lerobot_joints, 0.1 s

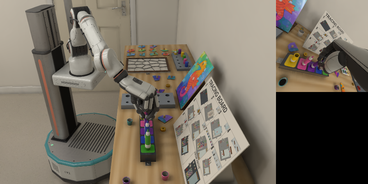R joints 50 40 66 28 55 -92, 649 -511 130, 14 -11 -98, 99 4 13, 5, tips 20 51 176, 34 78 178, 9 77 178, -14 61 80, -31 60 73. Torso joints 435. Base. Camera 868 -1342 766, -25 82 -52, 96 28 -2
{"j1.pos": 50.3, "j2.pos": 40.1, "j3.pos": 66.3, "j4.pos": 28.4, "j5.pos": 55.3, "j6.pos": -91.8, "grip.pos": 4, "thumb_x.pos": 20.5, "thumb_y.pos": 51.4, "thumb_z.pos": 175.5, "index_x.pos": 33.6, "index_y.pos": 77.8, "index_z.pos": 177.8, "middle_x.pos": 8.8, "middle_y.pos": 77.2, "middle_z.pos": 177.7, "ring_x.pos": -14.2, "ring_y.pos": 61.2, "ring_z.pos": 79.8, "little_x.pos": -31.0, "little_y.pos": 59.7, "little_z.pos": 72.7, "t1.pos": 435.3, "forward.pos": 0.0, "left.pos": 0.0, "turn_left.pos": 0.0}

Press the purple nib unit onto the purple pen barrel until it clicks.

{"j1.pos": 50.3, "j2.pos": 41.0, "j3.pos": 67.1, "j4.pos": 29.1, "j5.pos": 54.4, "j6.pos": -92.6, "grip.pos": 0, "thumb_x.pos": 21.5, "thumb_y.pos": 56.4, "thumb_z.pos": 174.5, "index_x.pos": 32.4, "index_y.pos": 73.5, "index_z.pos": 177.0, "middle_x.pos": 8.8, "middle_y.pos": 73.2, "middle_z.pos": 176.7, "ring_x.pos": -14.4, "ring_y.pos": 61.4, "ring_z.pos": 79.4, "little_x.pos": -30.7, "little_y.pos": 59.4, "little_z.pos": 72.7, "t1.pos": 434.4, "forward.pos": 0.1, "left.pos": -0.1, "turn_left.pos": 0.0}
